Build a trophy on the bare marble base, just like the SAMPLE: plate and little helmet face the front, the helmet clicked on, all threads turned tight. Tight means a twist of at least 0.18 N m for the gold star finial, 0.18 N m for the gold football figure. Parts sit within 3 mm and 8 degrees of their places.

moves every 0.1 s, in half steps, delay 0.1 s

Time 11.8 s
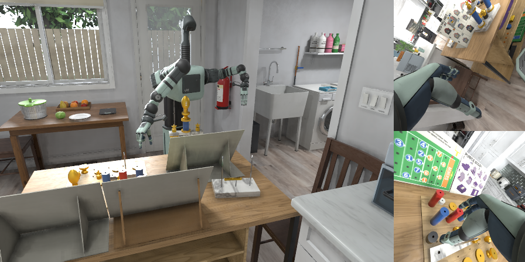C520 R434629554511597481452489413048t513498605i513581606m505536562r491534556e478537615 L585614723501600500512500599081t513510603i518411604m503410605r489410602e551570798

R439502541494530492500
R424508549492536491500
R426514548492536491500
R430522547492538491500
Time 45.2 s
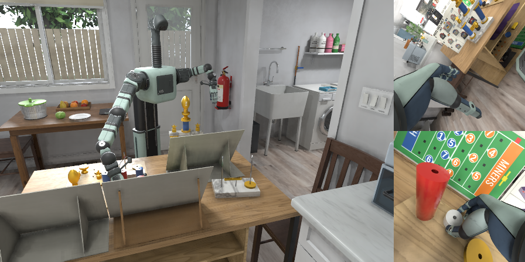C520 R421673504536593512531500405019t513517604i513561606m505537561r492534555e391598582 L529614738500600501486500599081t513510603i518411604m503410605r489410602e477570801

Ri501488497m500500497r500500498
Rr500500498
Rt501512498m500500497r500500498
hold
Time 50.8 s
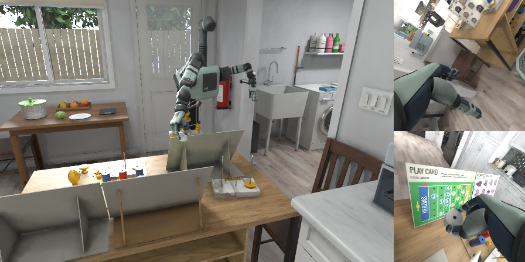C520 R487605527529593477437500422018t513518604i512561605m505538553r492536547e498529618 L613614758501600500494500600081t513510603i518411604m503410605r489410602e562570825

B534567490
B533566490
B532565490
B531562491
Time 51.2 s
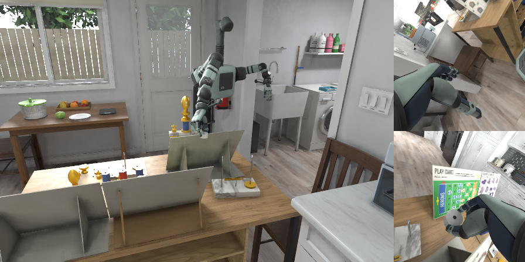C520 R511605536529593476435500424018t513518604i512561605m505538553r492536547e525529627 L644614764500600500497500600081t513510603i518411604m503410605r489410602e595570832

B530559491
B528556491
B526552492
B524548493
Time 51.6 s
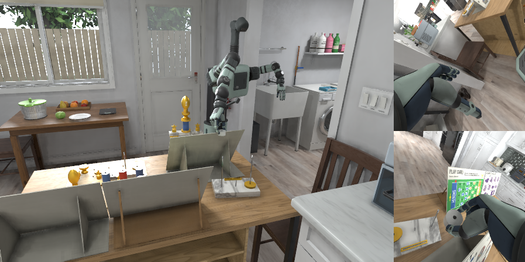C520 R533605544528593475433500426018t513518604i512561605m505538553r492536547e549529635 L672614768500600500500500600081t513510603i518411604m503410605r489410602e625570837

B521543493
B519539494
B516534495
B514528496
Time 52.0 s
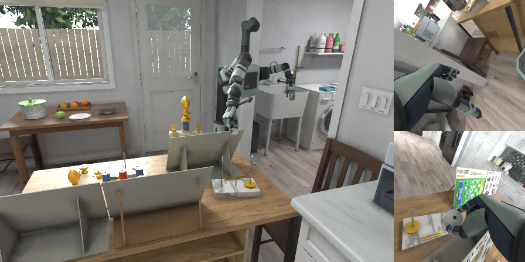C520 R548605549527593474431500427018t513518604i512561605m505538553r492536547e567529640 L691614771500600500501500600081t513510603i518411604m503410605r489410602e647570841

B511522496
B508516497
B505510499
hold
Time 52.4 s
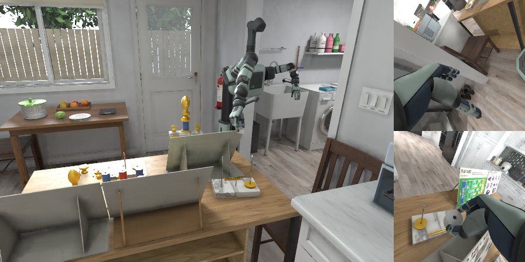C520 R555605552527593474431500428018t513518604i512561605m505538553r492536547e576529643 L701614771500600500502500600081t513510603i518411604m503410605r489410602e659570843

B505501498
B513501495
B523502493
B532502491
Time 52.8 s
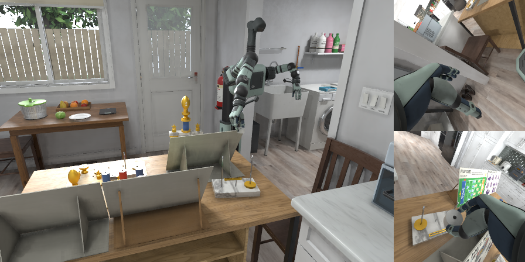C520 R555605550527592474430500429018t513518604i512561605m505538553r492536547e578529641 L702614769501600500503500600081t513510603i518411604m503410605r489410602e662570841

B540503488
B547503485
B552503483
B556503482
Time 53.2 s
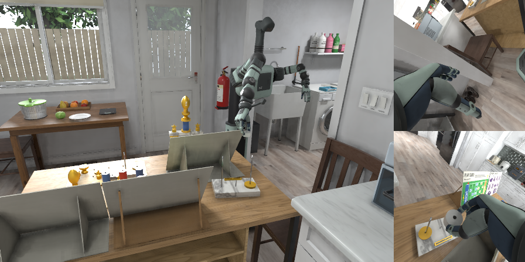C520 R561605538526593473427500431018t513518604i512561605m505538553r492536547e585529630 L716614751501600500507500600081t513510603i518411604m503410605r489410602e676570826

B558504482
B560504481
B559504481
B557503482
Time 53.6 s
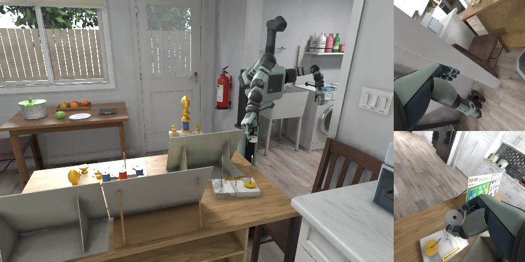C520 R565605521524593472424500435018t513518604i512561605m505538553r492536547e595529612 L732614725501600500512500599081t513510603i518411604m503410605r489410602e696570803

B554503483
B549503485
B542503487
R496498505500500500500 B534503489
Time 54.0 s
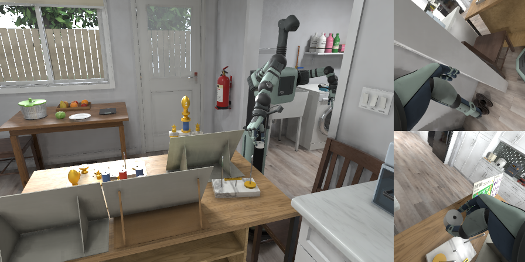C520 R569605506523593471421500439018t513518604i512561605m505538553r492536547e603529595 L745614702500600501517499599081t513510603i518411604m503410605r489410602e713570781

B525502492
B516501495
hold
hold
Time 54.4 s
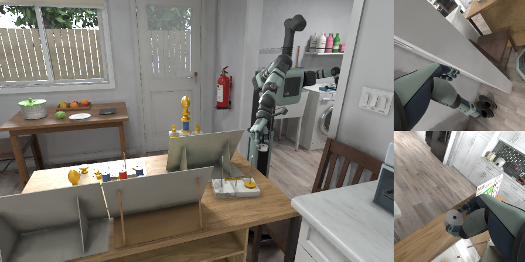C520 R570605499522593470419500441018t513518604i512561605m505538553r492536547e607529586 L751614692500600500519499598081t513510603i518411604m503410605r489410602e721570770

hold
R499498502
hold
hold
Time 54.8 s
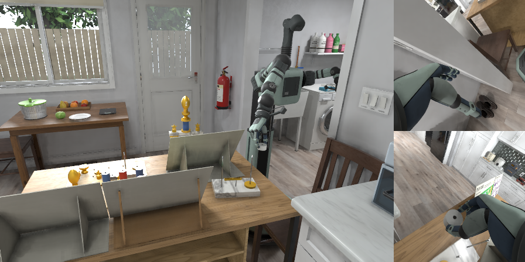C520 R570605500523593470420500441018t513518604i512561605m505538553r492536547e607529586 L750614693501600500519500598081t513510603i518411604m503410605r489410602e721570769

hold
hold
hold
hold
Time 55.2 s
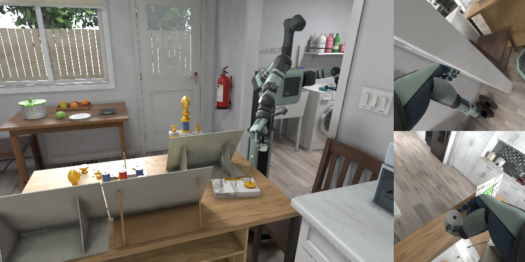C520 R570605500522593470419500441018t513518604i512561605m505538553r492536547e607529586 L750614692501600500519500598081t513510603i518411604m503410605r489410602e722570769

hold
R496512545500514500500
R492528590500528500500t500512498
R493540609500534500500
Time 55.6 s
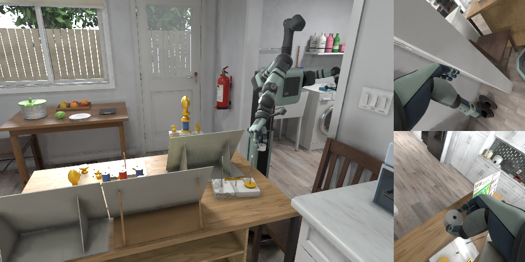C520 R569607505521593469416501446018t513518604i512561605m505538553r492536547e609528587 L750614692501600500519499598081t513510603i518411604m503410605r489410602e722570769

R493552603500532500500
R491562581500528500500
R492564558502522501500
R494542532502512501500e519524491
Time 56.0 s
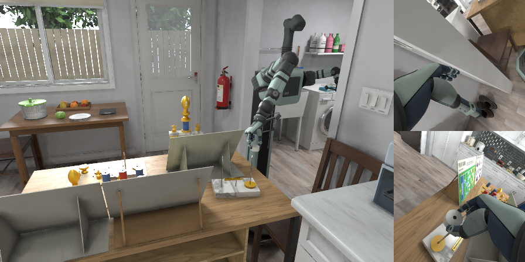C520 R568619525513593465406501466018t512518605i512561605m505538553r492536547e617526590 L750614693501600500519500598081t513510603i518411604m503410605r489410602e722570769

R496516511
hold
hold
hold
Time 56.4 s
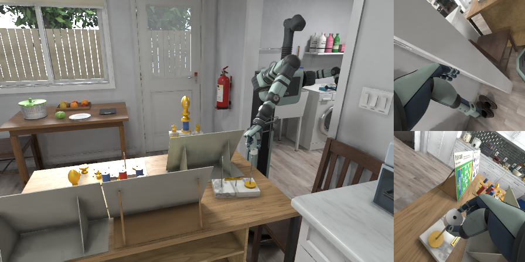C520 R568623527512593465405501469018t512518605i512561605m505538553r492536547e619529589 L750614692501600500519500598081t513510603i518411604m503410605r489410602e722570769

hold
R498500499
R498500499
hold
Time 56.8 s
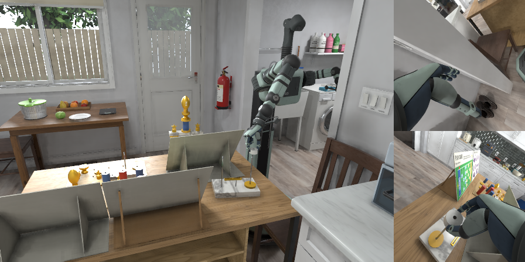C520 R567623527512593465405501469018t512518605i512561605m505538553r492536547e619529589 L750614692501600500519500598081t513510603i518411604m503410605r489410602e722570769

hold
R493504502499500497500
R491508503497500495500
R493512502
R495514503
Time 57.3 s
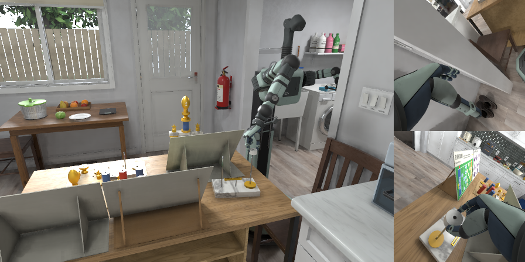C520 R567623527514593465405502469018t512518605i512561605m505538553r492536547e618529588 L750614692501600500519500598081t513510603i518411604m503410605r489410602e722570769

R497516501
R499516502
R500510500
hold
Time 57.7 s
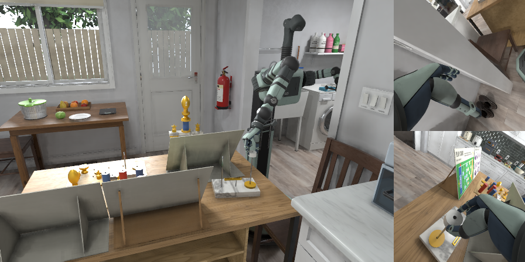C520 R567627527514592464405502469018t512518605i512561605m505538553r492536547e617532587 L750614692501600500519500598081t513510603i518411604m503410605r489410602e722570769

hold
Rt502512497
R497504501t502514497i502486497
R499534502t503520495i503481495
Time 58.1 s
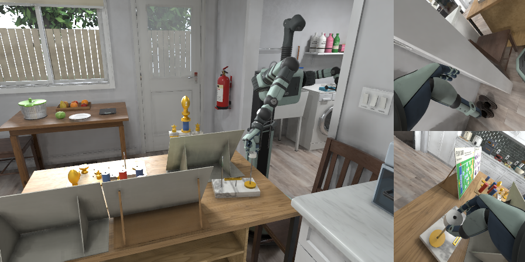C520 R567627527514592464405502469018t512518604i512561605m505538553r492536547e617532587 L750614692501600500519500598081t513510603i518411604m503410605r489410602e722570769

R499566502t502520494i503480494
R497584501t502521494i502479494
R498586499i502479494
R498586499
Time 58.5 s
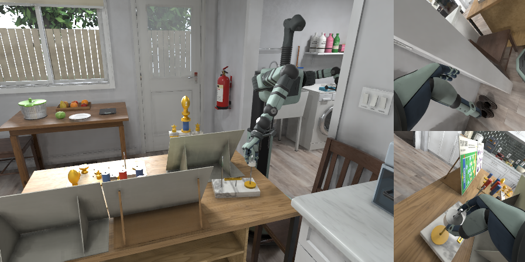C520 R567641527514592465405502469017t513519604i512561605m505538553r492536547e616541583 L750614692501600500519500598081t513510603i518411604m503410605r489410602e722570769

R497584501e499578483
R497580501
R500576500
R498558499
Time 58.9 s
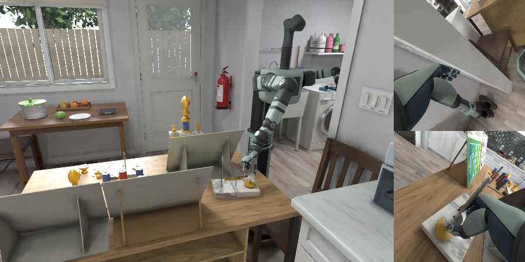C520 R567659527514592464405503469018t513519604i512561605m505538553r492536547e615556579 L750614692501600500519500598081t513510603i518411604m503410605r489410602e722570769

R497534501
R499514502
hold
hold
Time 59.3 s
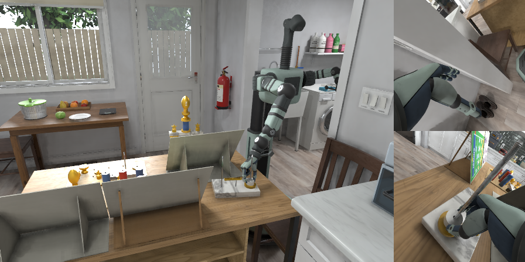C520 R567665527514592464405503469018t512519604i512560605m505538553r492536547e614564578 L750614692501600500519500598081t513510603i518411604m503410605r489410602e722570769

hold
R504500495t503527491i504474491
R511500487t503528490i504472490
R519500479t504528490
R526500472t507528490
R532500466498498499500
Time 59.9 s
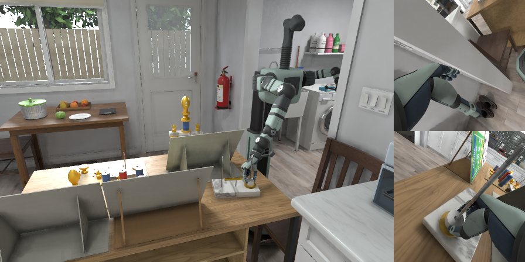C520 R568665526513593465405502470016t508520604i512561605m505538553r492536547e614564578 L750614693501600500519500598081t513510603i518411604m503410605r489410602e722570769

R538502460
R539502462t511525491
R544500459t509524492i506469489
R545500458
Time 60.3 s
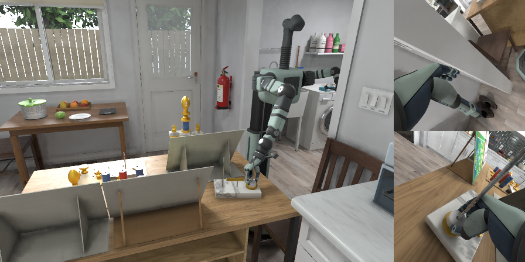C520 R571665522512593465404501470015t506523603i511564606m505538553r492536547e616565579 L750614693501600500519500598081t513510603i518411604m503410605r489410602e722570769

R546502460
R545500464
R548500463
R539502468
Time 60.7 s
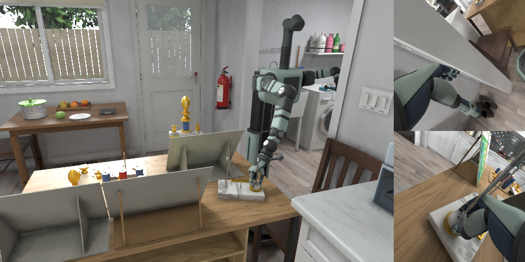C520 R575665517512593465404501471014t503525602i511565606m505538553r492536547e617567579 L750614693501600500519500598081t513510603i518411604m503410605r489410602e722570769

hold
hold
hold
hold
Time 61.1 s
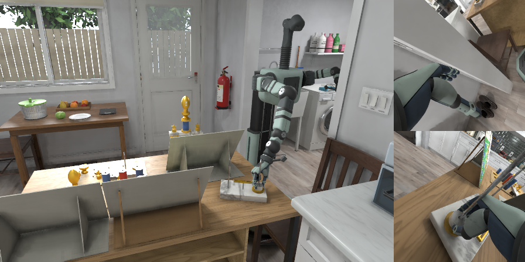C520 R578665514512593465405501470014t503525602i511565606m505538553r492536547e617568579 L750614693501600500519500598081t513510603i518411604m503410605r489410602e722570769

hold
R520500490
hold
R526500483
R534500477
R543502470
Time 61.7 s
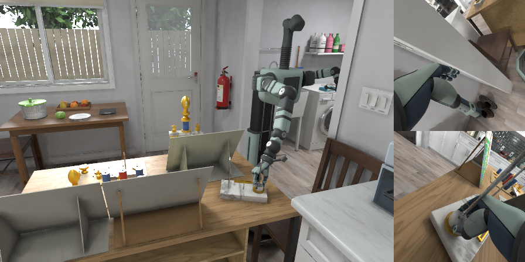C520 R578665514512593465405501470014t503525602i511565606m505538553r492536547e617568579 L750614693501600500519500598081t513510603i518411604m503410605r489410602e722570769

R551502466
R556502463
R556502461
R556502461
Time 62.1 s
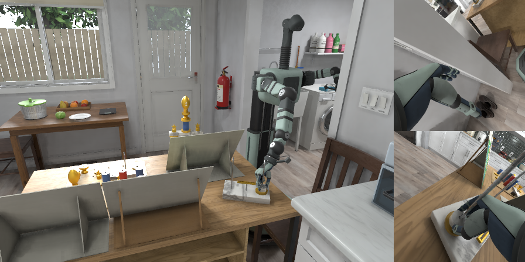C520 R582665510512593465404501471013t503525602i511565606m505538553r492536547e618570579 L749614693501600500519500598081t513510603i518411604m503410605r489410602e722570769

R559502460
R559502460
R559502460
R559502460
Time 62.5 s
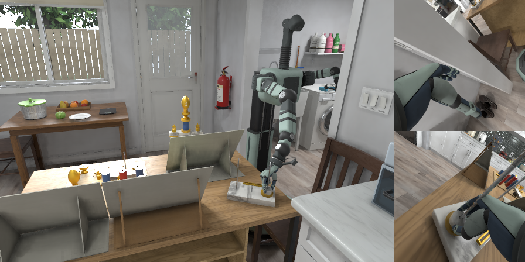C520 R588665506512593464404501471013t502526602i512566606m505538553r492536547e619573580 L750614693501600500519500598081t513510603i518411604m503410605r489410602e722570769

R556502463
R545502470
R533500483
R524500491
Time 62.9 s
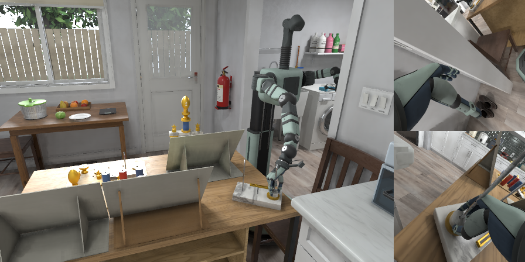C520 R593665501512593464404501471013t502526602i512566606m505538553r492536547e619577580 L750614693501600500519500598081t513510603i518411604m503410605r489410602e722570769

R516502497t509517495i504472492
R511500499t503507499i501489499
R508500502t499500500i499500500
R508500502t500499500i500501500
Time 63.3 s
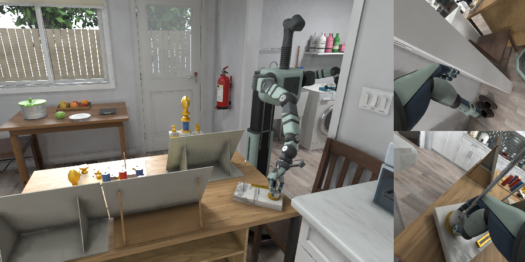C520 R594665501513592464405501470014t503525602i512566606m505538553r492536547e619576580 L750614692501600500519500598081t513510603i518411604m503410605r489410602e722570769

R506500502
Rt500498500i500499500
Rt500497500i500501500
Rt502491501i500504500m500499502r500499502
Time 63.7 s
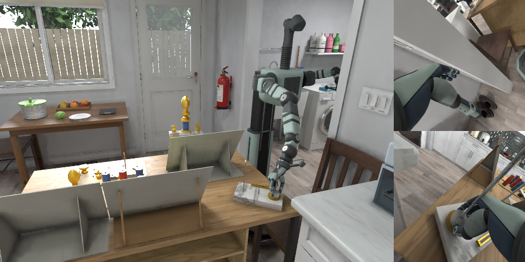C520 R594665501514592464405502469016t502524602i512569606m505538553r492536547e619575580 L750614692501600500519500598081t513510603i518411604m503410605r489410602e722570769

Rt506486502i501507499m500499506r500499504
Rt508487502m500499507r500498505
R499498502t507491502i501502500m500499506r500499505
R497482510t505495501i501498500m500500502r500499505e515484500
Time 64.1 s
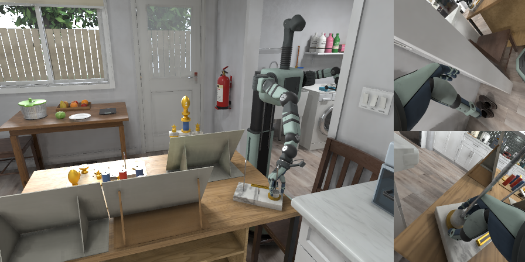C520 R595665501514592464405502469031t507512604i512575605m505536557r492534550e619575580 L750614692501600500519500598081t513510603i518411604m503410605r489410602e722570769

R492458518i500497500m500500503
R485434529t502495500i500501500
R475424538t501493500i500506500
R468416536t501491500i500508500
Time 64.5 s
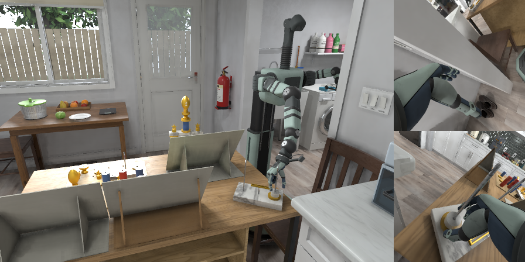C520 R593658504514592464405502469035t512507605i513574605m505536561r492533555e623566581 L750614692501600500519500598081t513510603i518411604m503410605r489410602e722570769

R461412525502498501500t500493500i500505500
R457408516
R456408513
R456406513500498500500e484428518
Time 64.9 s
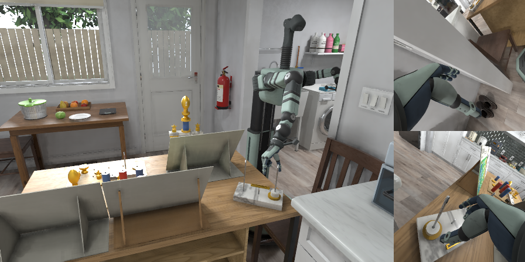C520 R586639510514593465405502468048t513498605i513581605m505536562r492533555e622547583 L750614692501600500519500598081t513510603i518411604m503410605r489410602e722570769

R458406514e486430523
R458406508500498500500e482436524
R458408499
R464414476500498500500
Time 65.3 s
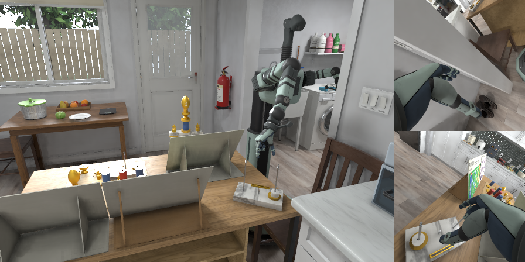C520 R577620512514592465406502466048t512497605i513581605m505536562r492533555e619531587 L750614692501600500519500598081t513510603i518411604m503410605r489410602e722570769

R474422450
R479438426502498501500
R481456414502498501500
R484474432499498502500
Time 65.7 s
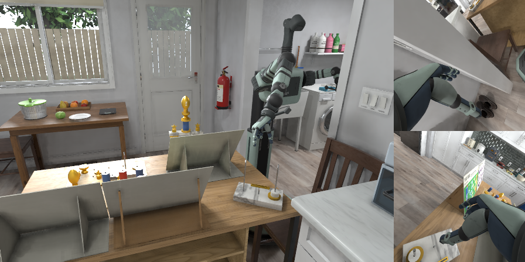C520 R571603503514593465406501465048t512497605i513581605m505536562r492533555e612527588 L750614692501600500519500598081t513510603i518411604m503410605r489410602e722570769

R491488468
hold
hold
hold
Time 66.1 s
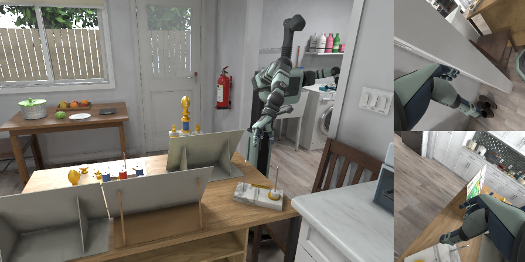C520 R569600494514593465407501464048t512497605i513581605m505536562r492533555e608532585 L750614692501600500519499598081t513510603i518411604m503410605r489410602e722570769

hold
hold
R500502500
hold
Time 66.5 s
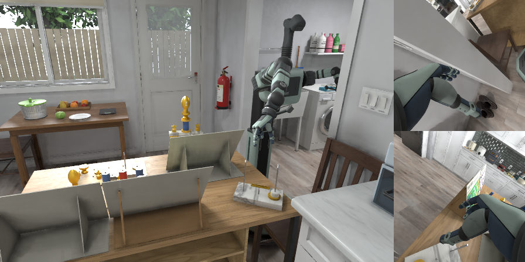C520 R570600494514593465407501464048t512497605i513581605m505536562r492533555e608532585 L750614692501600500519500598081t513510603i518411604m503410605r489410602e722570769

hold
hold
B497499500
B489498502
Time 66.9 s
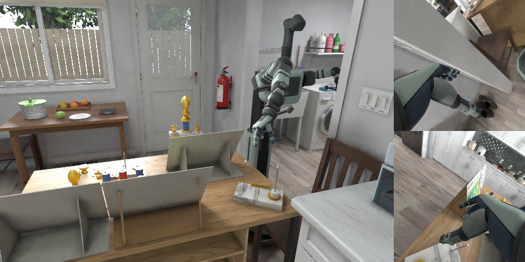C520 R570600494514593465407501464048t512497605i513581605m505536562r492533555e608532585 L750614692501600500519500598081t513510603i518411604m503410605r489410602e722570769

B478496503
B467494505
B457492506
B448491507
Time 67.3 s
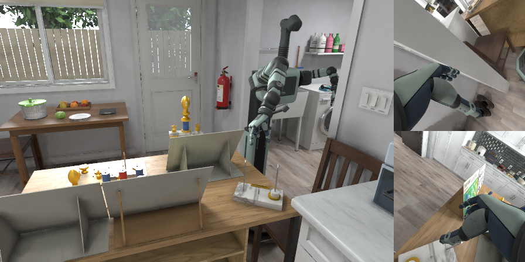C520 R566600501514593465407501463048t512497605i513581605m505536562r492533555e603531591 L744614701500600501518499598081t513510603i518411604m503410605r489410602e715570777

B441489508
B437488509
B434487509
B432487509
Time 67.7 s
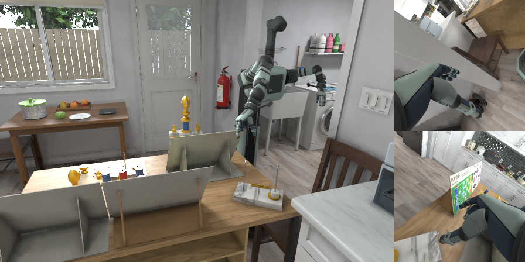C520 R554600519515593465408501461048t512497605i513581605m505536562r492533555e590531609 L727614724501600500516500599081t513510603i518411604m503410605r489410602e698570797

B433487509
B435488509
B440489509
B446490508
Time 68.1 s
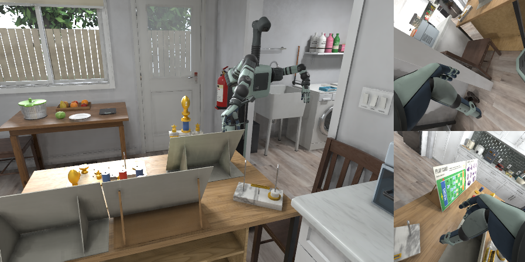C520 R540600539516593466409501459048t512497605i513581605m505536562r492533555e574532629 L708614748501600500513500599081t513510603i518411604m503410605r489410602e677570820

B455491506
B464493505
B475495504
B486498502
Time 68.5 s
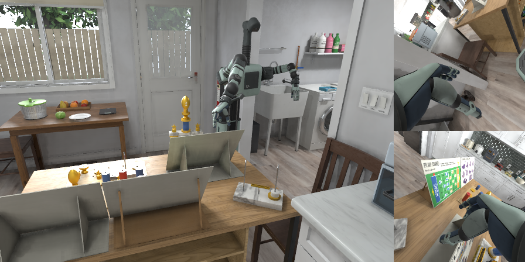C520 R531600551517593466410501457048t512497605i513581605m505536562r492533555e563532643 L695614763501600500511500599081t513510603i518411604m503410605r489410602e662570836

B495498500
B498491500
B496481500
B493469500
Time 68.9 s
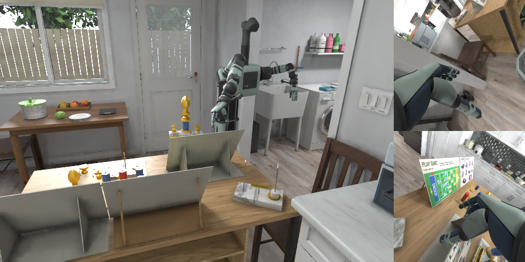C520 R529600552516593466410500457048t512497605i513581605m505536562r492533555e559532646 L693615764500600500511500599081t513510603i518411604m503410605r489410602e658570839

B490459500
B488450501
R492502499501500498500 B487444501
B486439501
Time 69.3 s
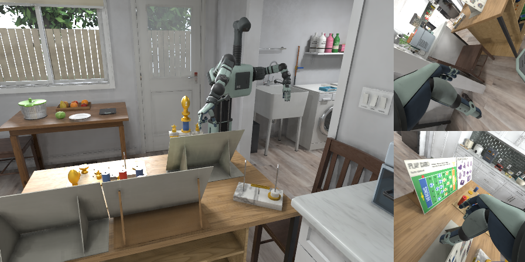C520 R510600545517593466410501457048t512497605i513581605m505536562r492533555e544532640 L674614758501600500511500599081t513510603i518411604m503410605r489410602e642570833

B485436500
B485434500
B485434501
B486437501
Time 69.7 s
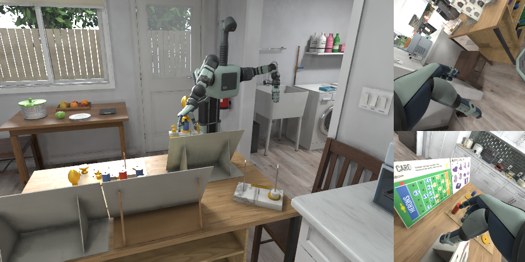C520 R486600535517593467410501457048t512497605i513581605m505536562r492533555e519532630 L649614748500600500511500599081t513510603i518411604m503410605r489410602e617570824

B486442500
B488447500
B490456501
B492465501
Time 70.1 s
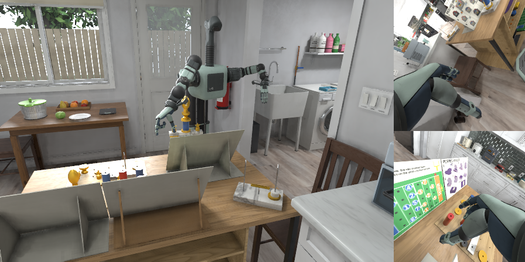C520 R462601526517593467410501457048t512497605i513581605m505536562r492533555e495532621 L625614739501600501511499599081t513510603i518411604m503410605r489410602e593570815

B494475500
B496485500
hold
hold
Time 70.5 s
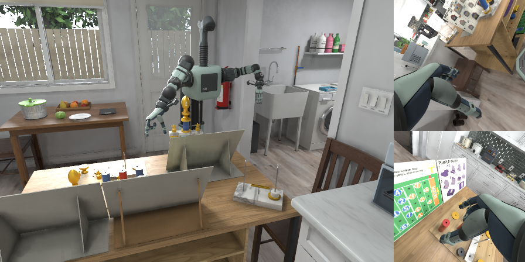C520 R453601523518593467410501456048t512497605i513581605m505536562r492533555e484532617 L616614736501600501511499599081t513510603i518411604m503410605r489410602e582570811

hold
hold
hold
hold
